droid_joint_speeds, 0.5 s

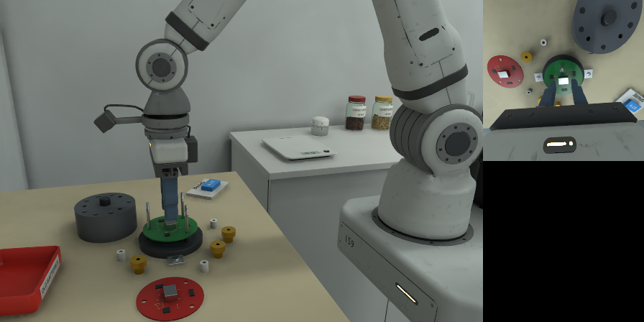R joints 10 18 121 0 40 -9, 488 -78 63, 1 0 -100, -1 -100 0, 30. Torso joints 484. Base. Camera 551 519 343, -28 -90 -32, -96 29 1

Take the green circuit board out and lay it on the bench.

[0.00, 0.06, 0.02, 0.00, -0.08, 0.00, 0.72, 0.000, 0.000, 0.000, 0.000]
